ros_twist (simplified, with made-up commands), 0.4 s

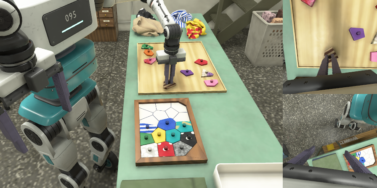R 300 -300 310, 0 0 -100, 0 100 0, 128. L 367 340 36, 0 0 -100, 79 62 0, 13. Base. Camera 662 -503 687, -36 68 -64, 89 46 -2

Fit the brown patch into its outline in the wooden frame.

right_twist: {linear: {x: 0.000, y: 0.000, z: 0.000}, angular: {x: 0.00, y: 0.00, z: 0.00}}
right_gripper: {position: 0.128}
left_twist: {linear: {x: 0.075, y: -0.107, z: 0.112}, angular: {x: 0.00, y: 0.01, z: -0.31}}
left_gripper: {position: 0.000}
cmd_vel: {linear: {x: 0.000, y: 0.000}, angular: {z: 0.000}}
